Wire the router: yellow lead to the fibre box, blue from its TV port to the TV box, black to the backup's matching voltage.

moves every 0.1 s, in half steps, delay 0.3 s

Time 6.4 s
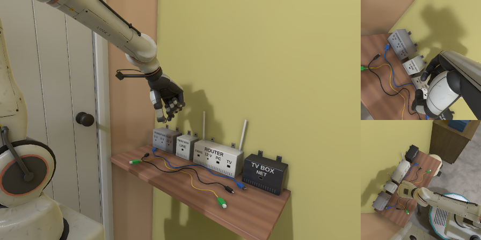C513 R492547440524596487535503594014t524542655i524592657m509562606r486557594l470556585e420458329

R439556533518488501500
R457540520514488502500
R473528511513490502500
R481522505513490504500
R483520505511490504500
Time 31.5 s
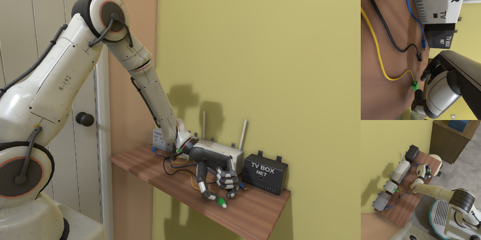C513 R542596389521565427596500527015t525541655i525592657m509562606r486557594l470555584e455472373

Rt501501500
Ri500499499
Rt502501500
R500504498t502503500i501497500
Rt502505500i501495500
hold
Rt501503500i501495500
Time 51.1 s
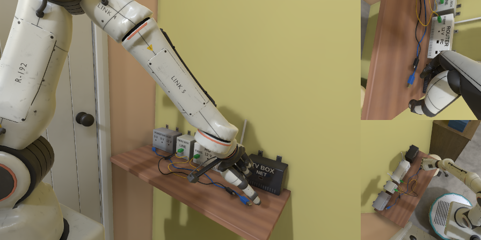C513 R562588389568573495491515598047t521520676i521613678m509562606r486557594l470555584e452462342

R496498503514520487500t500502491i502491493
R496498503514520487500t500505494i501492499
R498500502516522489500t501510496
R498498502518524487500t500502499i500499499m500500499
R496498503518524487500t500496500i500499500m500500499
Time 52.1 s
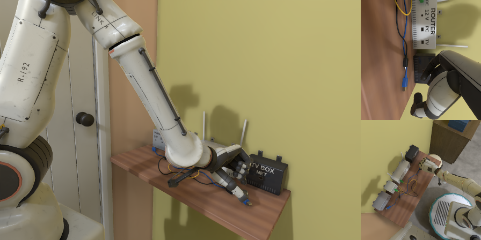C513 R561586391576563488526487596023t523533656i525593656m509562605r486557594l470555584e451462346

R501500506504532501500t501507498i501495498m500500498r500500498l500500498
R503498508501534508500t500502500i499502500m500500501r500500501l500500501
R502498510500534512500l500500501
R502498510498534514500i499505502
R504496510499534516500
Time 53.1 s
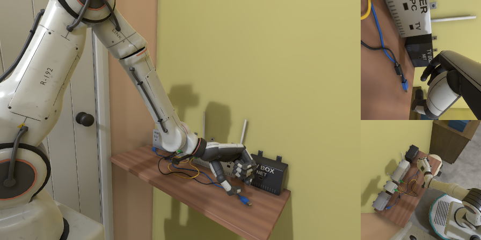C513 R561587392555569452578479559014t524541654i524592656m509562605r486557594l470555585e452466359

R505500505498528514500
R503500506498524511500
R503500504499520508500
R502500502499516506500
R502500500499512506500
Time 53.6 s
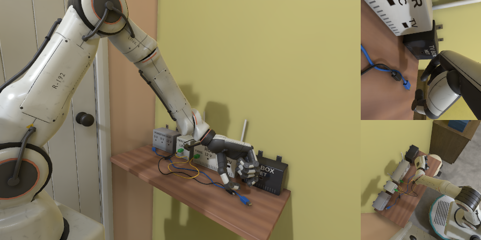C513 R561588394528574439594493534014t524541654i524592656m509562605r486557594l470555585e457470366

R500498500501508504500
hold
hold
hold
hold
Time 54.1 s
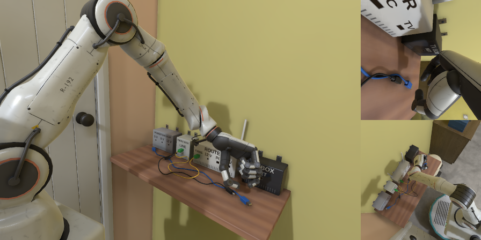C513 R561588394514575436598500521014t524541654i524592656m509562605r486557594l470555585e461473370

hold
R500508498495492497500
R501516496489484496500
R501522496487482496500
R503524495487480494500
R501524494487482496500
R499524496491486495500
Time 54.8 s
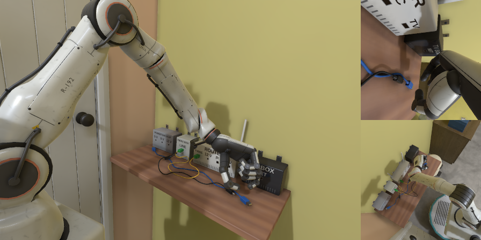C513 R561590394519572434597499526014t524541654i524592656m509562605r486557594l470555585e461474370

R499522496495492497500
R500522498
R500518498
R500514498
R500506498
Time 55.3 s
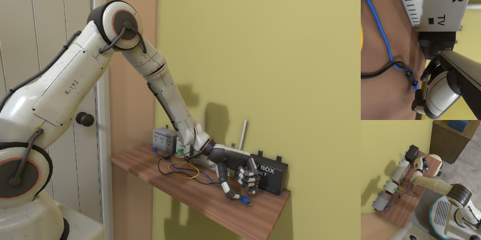C513 R562596393531565430592499539014t524541654i524592656m509562605r486557594l470555585e463476373

hold
hold
Rt501507501i500495501
hold
hold
Ri501494499
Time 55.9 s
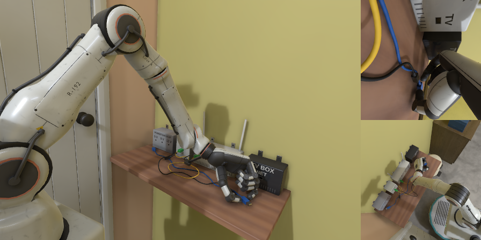C513 R563599393531565430592499539014t523541654i524591656m509562605r486557594l470555585e464477374

Ri501494499
Rt501502500i501494499
Rt501502500i501494500
Rt501503500
Rt501502498i501496498
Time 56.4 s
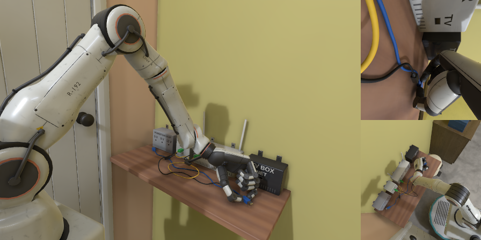C513 R563599393531565430592498539005t523548655i525587657m509561605r486557594l470555585e464477374

Rt502511494i502488493m500500497r500500497l501501497
Rt503519490i504481488m500500495r500500496l501501496
Rt503520490i504479488r500500496
Rt503520490i505478488m500500495r500500496l501501496
Ri502478488m500500496r500500496
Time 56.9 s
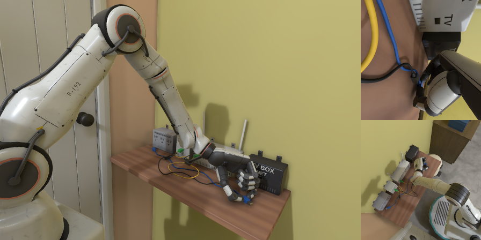C513 R563599393531565430592498539002t524550654i525584657m509561605r486557594l470555585e464477374

Rt503520490m500500496r500501496l500501497
Rm500500496r500501496l500501497
Rm500500496r500501496l500501497
R494492503t503521489m500500496r499501496l500501497
R492470512m500501496r499501496l500501497
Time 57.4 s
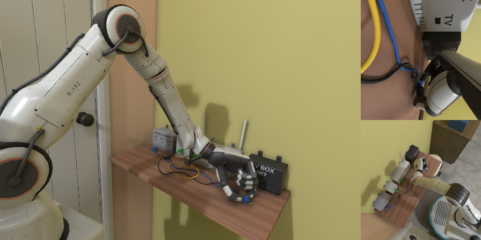C513 R563599393531565430592498539000t524551654i525583656m509562597r486558586l470557578e464477374

R491452518500494498500t502519490i504480488l500501497
R491448518501488492500t502515493i504483491m500502498r500502498l500501498
R494458511500480486500t501513494i501485492m500502498r500502498
R495468505499474482500t501511495i497489494
R496478501499470482500t501509496r500501499
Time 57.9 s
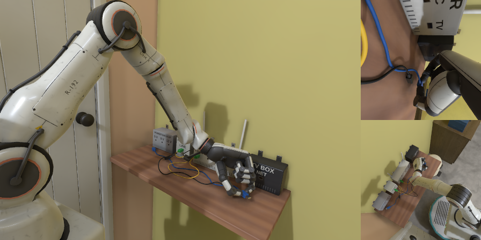C513 R562595395531565430592498540001t524551654i525583656m509562591r486559581l469559573e461475373

R496484499499470480500t502512495i502487493
R497486496499470480500t503515493i503484491
R499488496499468480500t503517492i504482490
R499490494499470480500t503519490i504480488
R499494494501470482500t503521489i503479486m500500501
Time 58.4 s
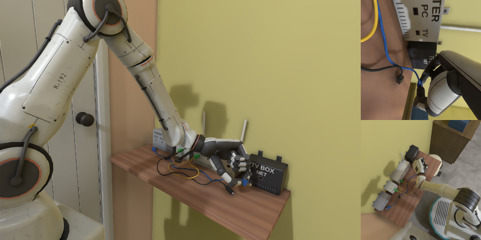C513 R562585398558556441577485561002t523550654i526583657m509564588r486561579l469560572e455469367

R501496494500468486500i500480487
R501496492498466490500t503523489i499479487
R500496490497464494500t504522489i502478487
R500496490495464497500
R500498490495464497500
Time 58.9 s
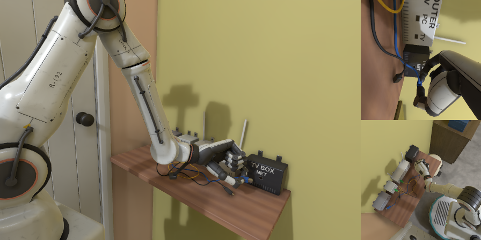C513 R563582398581544461553474581001t523551653i528583656m509564589r486561579l469560572e456468362

R502498489497464496500
R504498487497462496500i505477486
R504500487495462497500
R504500489495464497500
R507498491497464496500
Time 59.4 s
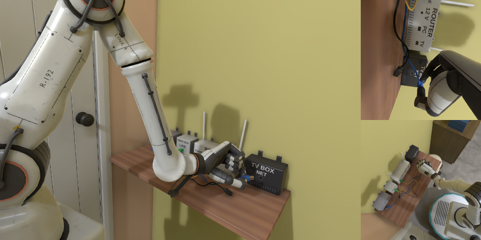C513 R563581398592538489521476595002t522551654i525583657m509564589r486561579l469560572e460467353

R508498490497464496500
R509496492495464497500
R509496494494464499500
R511494494494464499500
R513494496490466504500
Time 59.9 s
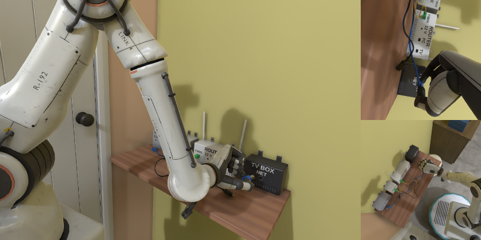C513 R564581397592535520487480597002t522551654i525583657m509564589r486561579l469560572e466469343

R514492498487468506500
R514488500483470509500
R514490502482470511500
R514490502481470509500
R514490502481470509500
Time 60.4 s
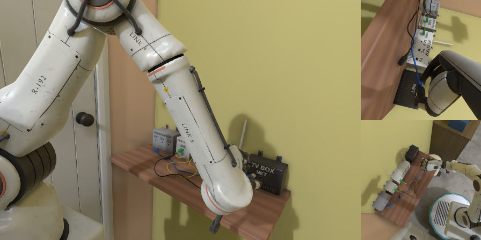C513 R566580398580539545456488589002t522551654i525583657m509564589r486561579l469560572e471471337

R513488504481472509500t504522489i505476485
R511490506483474509500
R509492505487478508500
R507494503489482506500
R505494503490486504500t503520490i504478486m500500499
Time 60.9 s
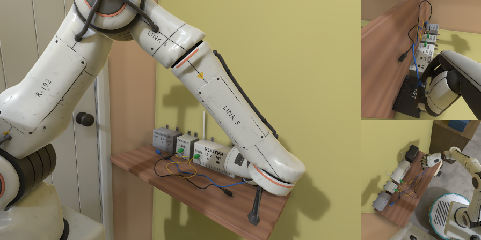C513 R569579399562554557433497574002t522551654i526583657m509564589r486561579l469560572e475474337

R505494503494490503500t502516493i503482490m500500498r499501499l500500499
R502496502496494503500t502512495i503486492
Rt501509496i502488493
Rm500500501l501500501
hold
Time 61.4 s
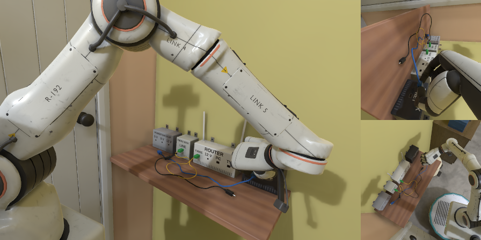C513 R570578400549563560423500563002t521551654i526583657m509564589r486561579l469560572e480478339

R498496500
hold
hold
R496496503
hold
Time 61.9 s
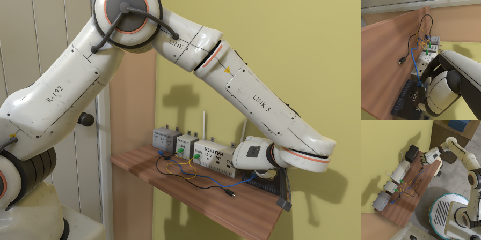C513 R571578401548564560422500562002t521550653i526583657m509564588r485562578l468560572e481478339

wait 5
Rr500500501
hold
R498500498
hold
hold
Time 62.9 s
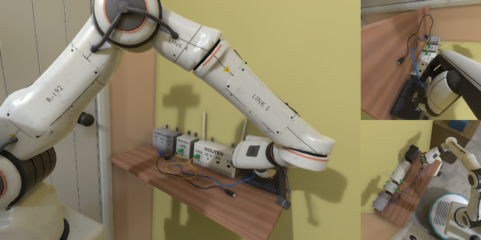C513 R570577401548564560422500562002t521550653i526583657m509565588r485562579l468560572e481478339

hold
R505518505505500503500
R512538512508500509500
R517548515510500510500t502511496i503486492
R517544517510500508500t501509497i502488493
R516532520507502507500
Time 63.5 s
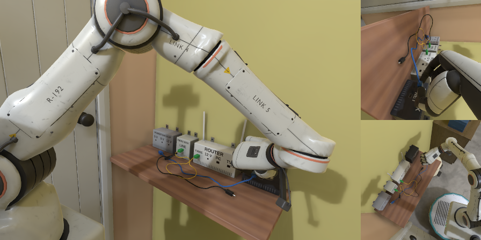C513 R571579401547564561422499562002t521550653i526583657m509565588r485562580l469560572e482479339

R516514520
R513502518t501511496i503486492
R511500516t501510496i502488493
R511498514
R508496513
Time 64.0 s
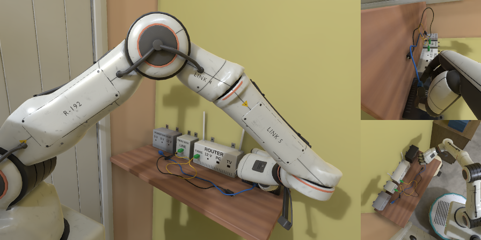C513 R575589406542563565422488562002t521550654i525583657m509564588r485562580l469560572e492490340

R506498511
R506498509
R505498507
R505496507
R503496506
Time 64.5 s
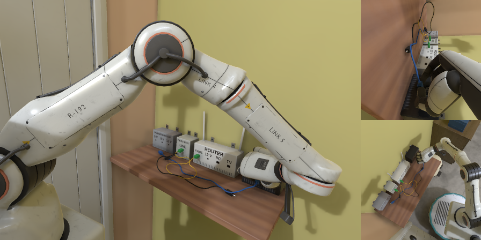C513 R579589411543563565422489562002t521550654i525583657m509565588r485562580l469560572e494492342

Rt501511496i503486492
Rt501513495i503484491
R498496500502500500500t502515494i504482490
Rt502518492i504480488
R498498500t502520491i504478487
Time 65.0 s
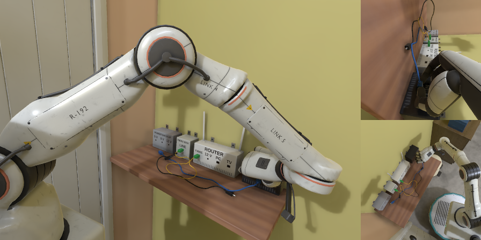C513 R580589412543563565422489562002t521550654i525583657m509565588r485562580l469560572e495493343

Rt502522489i501478486
R501500504
R506496509
R508496513
R509498515
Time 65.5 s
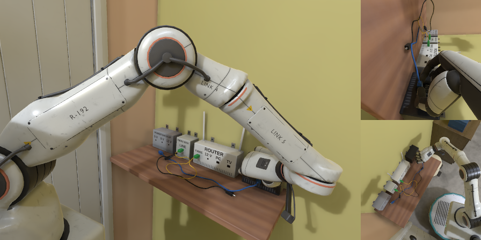C513 R580589412543562566422488562002t521550654i528582657m509565588r485562580l469560572e495494343

R509498515
R509498515
hold
Rt505523490i502478487
hold
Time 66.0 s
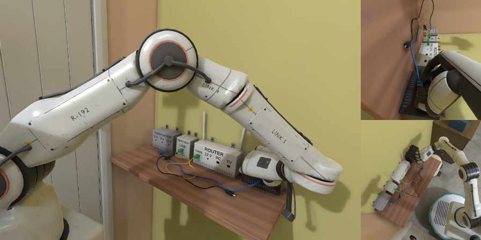C513 R581589413542562566422488562002t521550654i528582657m509565588r485562580l469560572e496495344

hold
R510500512
R512500512
R511500514
R509500515
R504500510
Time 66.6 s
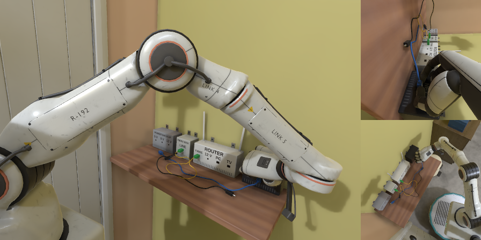C513 R582589414543562566422488562002t523551653i528582657m509565588r485562580l469560572e496495344

R501500504
R498500498
R493500497
R493500497
hold
Rt505523488
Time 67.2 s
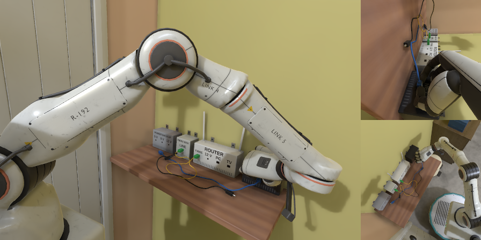C513 R582589414543562566423488562001t522551654i528582657m509565588r485562580l469560572e495494344

hold
R496500499
R498500500
R501500504
R503500506
R503500508
R503500508
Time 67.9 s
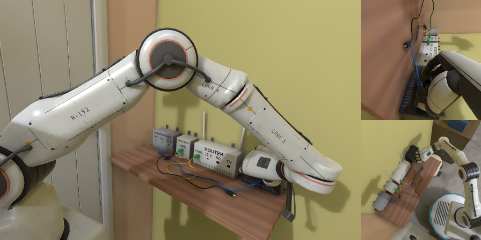C513 R582589413543562566423488562001t522551654i528583657m509565588r485562580l469560572e495494343

R503500508
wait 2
R501500504t503512495i501488494
R498500502t500500501i500499500
Rt500499500i500501500
Rt500498500i500502500
Rt500498500i500502500
R498498500t500497500i500502500
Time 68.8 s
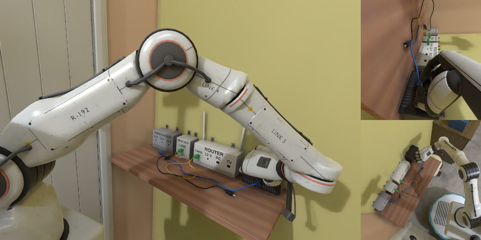C513 R582589414543562566422488562002t523551654i528583657m509565588r485562580l469560572e496495344

R490486492t501493501i499506500m500498506r500497504l501497503
R482472481t501495500i498505499m500499508r500498504l500498503
R472462468i497503499m500499508r500497509l500499506
R467460461t501500500m500500509r500500506l501499504
R467466461m500499508r500499504l502497505
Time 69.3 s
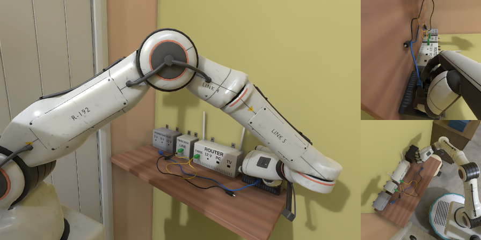C513 R581589414542562566422488562007t523547654i528586657m509564589r485561580l469560572e495494343

R470476469m500499506r500500503l501498505
R482486481m500500503r500500503l501499505
Rr500500503l501500503
Rr500500502l501500502
R498500502r500499502
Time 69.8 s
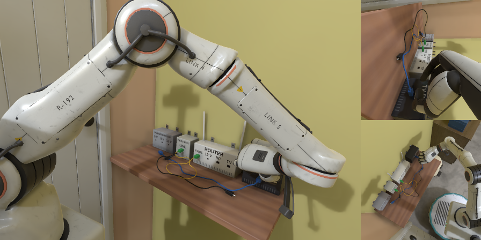C513 R573579404543562565423488562012t524543654i525590656m509562604r486558589l470555581e487484339

hold
hold
R473496507498502498500t499494500i499505500
R446494515496504499500t499488501i499511500
R419496524493506497500t495485510i497515510
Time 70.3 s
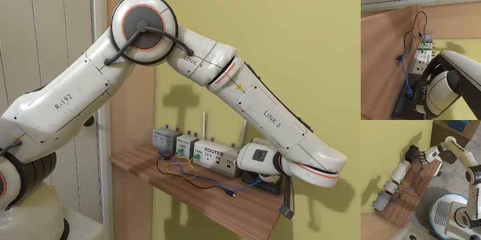C513 R573579403543562566422488562012t524543654i525590656m509562605r486557593l470555585e487484339

R403500529491508497500t496486517i497517520
R393502539489508498500t499488519i499508517
R392502543489508498500t503493512
R395502553489508498500t501497505i500501503
R401502562489508498500t500500501
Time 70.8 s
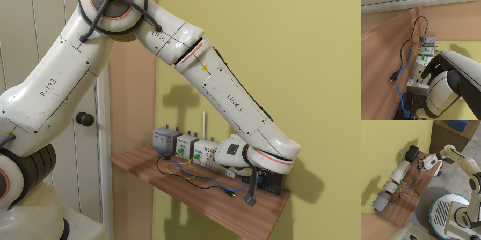C513 R555579409548565559426493567040t520525668i521611673m509562605r486557594l470555585e474473341

R406500569490508500500t499500500
R409498573490508500500
R412498578491508497500t500499500
R417500581491508497500
R424504586492506499500
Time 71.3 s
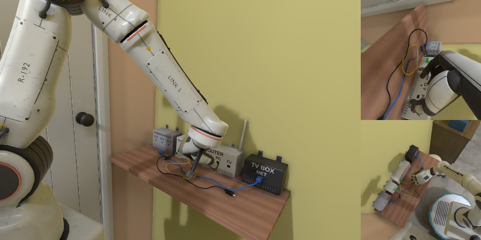C513 R528581425554569547433502574046t521520677i521613678m509562605r486557594l470555585e451462345

R433508593492506499500
R445508591494506499500
R455508583496504499500
R463506569498504498500
R471504558498504498500
